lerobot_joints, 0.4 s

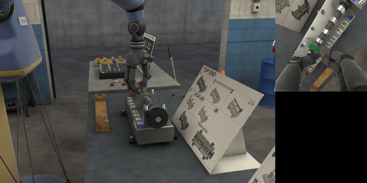R joints 113 48 -123 117 -69 6 -59, 678 -297 181, 1 0 -100, -82 -57 -1, 4, tips 0 -13 176, 15 13 178, -15 13 177. Torso joints 744. Base. Camera 561 -1335 513, 10 94 -31, 99 -11 -2
{"j1.pos": 112.8, "j2.pos": 48.0, "j3.pos": -122.7, "j4.pos": 116.9, "j5.pos": -69.3, "j6.pos": 5.8, "j7.pos": -58.8, "grip.pos": 2, "thumb_x.pos": 0.0, "thumb_y.pos": -13.5, "thumb_z.pos": 176.2, "index_x.pos": 15.2, "index_y.pos": 12.7, "index_z.pos": 177.6, "middle_x.pos": -15.2, "middle_y.pos": 12.7, "middle_z.pos": 176.8, "t1.pos": 743.9, "forward.pos": 0.0, "left.pos": 0.0, "turn_left.pos": 0.0}

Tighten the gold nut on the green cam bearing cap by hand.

{"j1.pos": 111.0, "j2.pos": 49.1, "j3.pos": -120.1, "j4.pos": 116.8, "j5.pos": -71.1, "j6.pos": 5.0, "j7.pos": -13.1, "grip.pos": 0, "thumb_x.pos": 0.0, "thumb_y.pos": -8.0, "thumb_z.pos": 173.9, "index_x.pos": 15.2, "index_y.pos": 8.0, "index_z.pos": 175.8, "middle_x.pos": -15.2, "middle_y.pos": 10.4, "middle_z.pos": 176.1, "t1.pos": 743.5, "forward.pos": -0.1, "left.pos": 0.0, "turn_left.pos": 0.0}
